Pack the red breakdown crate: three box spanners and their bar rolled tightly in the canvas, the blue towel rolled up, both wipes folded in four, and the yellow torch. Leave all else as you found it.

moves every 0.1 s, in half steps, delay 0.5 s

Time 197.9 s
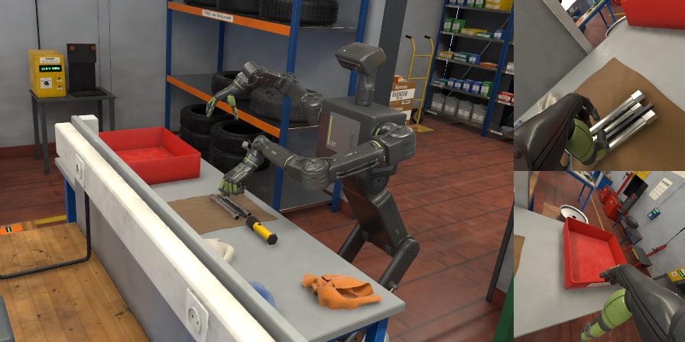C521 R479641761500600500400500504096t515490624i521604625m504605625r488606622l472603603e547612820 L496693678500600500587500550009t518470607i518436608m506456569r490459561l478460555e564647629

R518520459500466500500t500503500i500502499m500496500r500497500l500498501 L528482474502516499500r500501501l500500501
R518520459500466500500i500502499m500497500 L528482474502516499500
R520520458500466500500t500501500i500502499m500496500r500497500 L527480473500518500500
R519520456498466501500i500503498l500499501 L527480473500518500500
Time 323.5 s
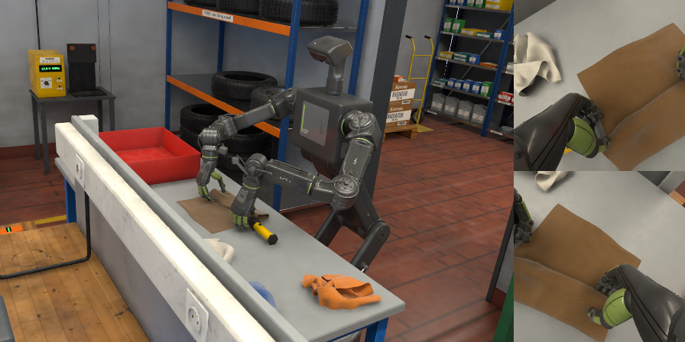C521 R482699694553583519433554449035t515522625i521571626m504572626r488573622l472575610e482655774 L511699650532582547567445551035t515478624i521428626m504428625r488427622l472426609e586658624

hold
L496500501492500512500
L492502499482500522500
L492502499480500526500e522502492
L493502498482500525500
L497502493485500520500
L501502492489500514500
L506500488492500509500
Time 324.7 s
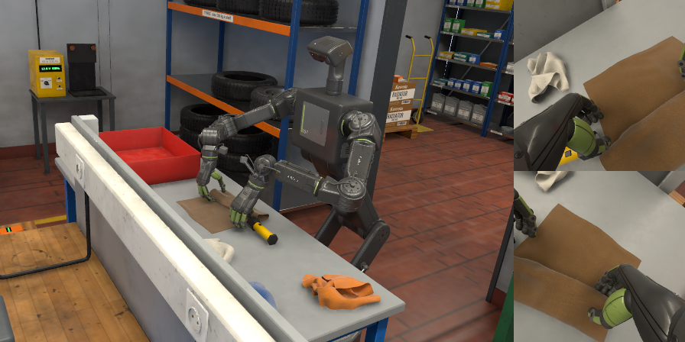C521 R482699694553583519433554449035t515522625i521571626m504572626r488573622l472575610e482655773 L508700648513594532576469558035t515478624i521428626m504428625r488427622l472426609e593659622

L513498481
L513498481
L513500481
Lt499500500
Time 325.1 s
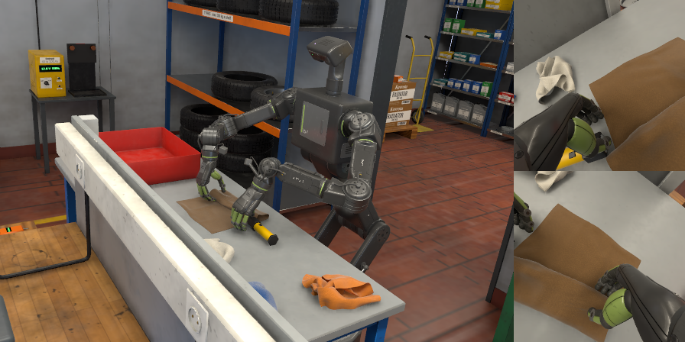C521 R482699694553583519433554449035t515522625i521571626m504572626r488573622l472575610e482655773 L509701644508596528577476559035t516478625i521428626m504428625r488427622l472426609e597659621

L504498499
hold
hold
R498490501 L496486508
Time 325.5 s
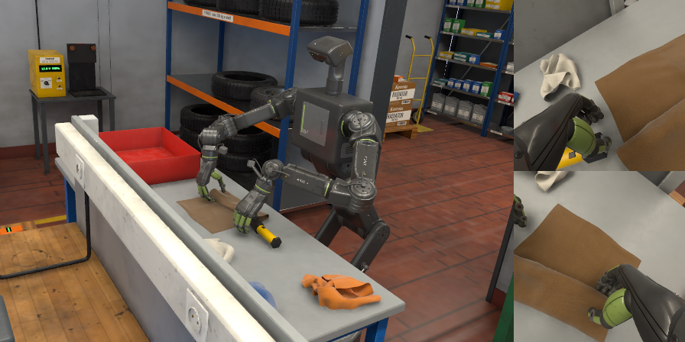C521 R482699694553583519433554449035t515522625i521571626m504572626r488573622l472575610e482655773 L512701640508596528577476559036t516479625i521428626m504428625r488427622l472426609e600657620

R497480500 L490472516
R497476500 L489468522498500501500
R500480500498498504500 L492472525
R503482503495496509500 L493476526495502504500
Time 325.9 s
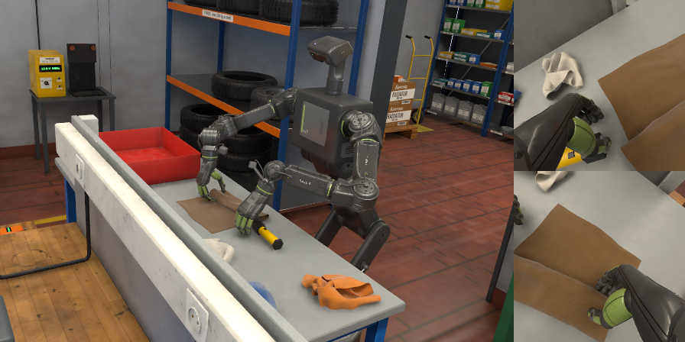C521 R482699694553583519433554449035t515522625i521571626m504572626r488573622l472575610e482655773 L513701639508596528577476559036t515479625i521428626m504428625r488427622l472426609e602657620

R505484506493496513500 L496478529492504506500
R510486510488494517500 L499482534489506509500
R512488511486492521500 L502486537488508510500
R511490514485492525500e498498535 L504490540488510510500
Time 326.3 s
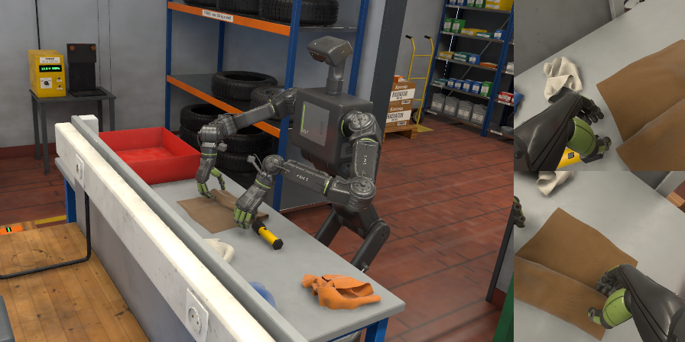C521 R481695694553583518433554448035t515522625i521571626m504572626r488573622l472575610e481654773 L511696642508596528577477559036t515479625i521428626m504428625r488427622l472426609e599657620

R513492513483490527500e499498537 L506492542486510511500
R514494511483490527500 L504494540484508513500
R516494513483490527500 L504494540484508513500
R514494514483490527500 L507494541483510511500
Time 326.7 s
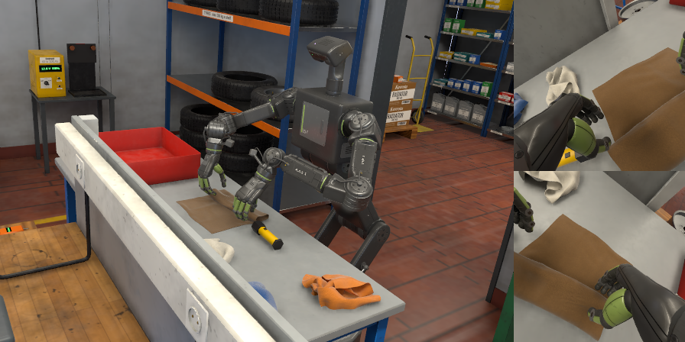C521 R482693695542590515430542442035t515522625i521571626m504572626r488573622l472575610e481654776 L510692648504598521580484558036t515479625i521428626m504428625r488427622l472426609e596657620

R514494514483490527500 L507492541484510513500e487506506
R516494513483490527500 L506492539486508511500
R516494513483490527500 L506492539486508511500
R514496514484490528500 L506494542484510513500
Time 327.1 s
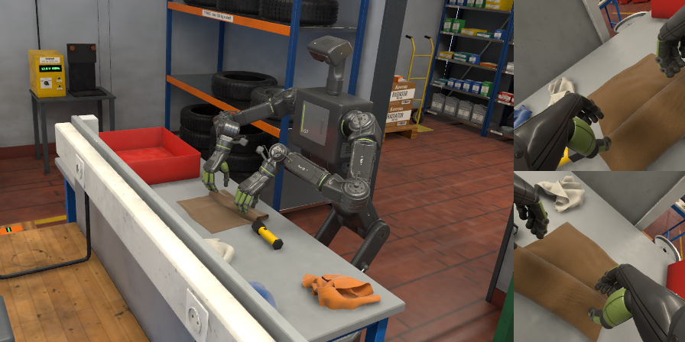C521 R484692697522597505428520433035t515522625i521571626m504572626r488573622l472575610e481654784 L510691656496599510585498553036t515479625i521428626m504428625r488427622l472426609e595658622

R513496513485492525500 L506496536486508511500
R509496508490496516500 L505496525491506508500
R504498502497498505500
hold
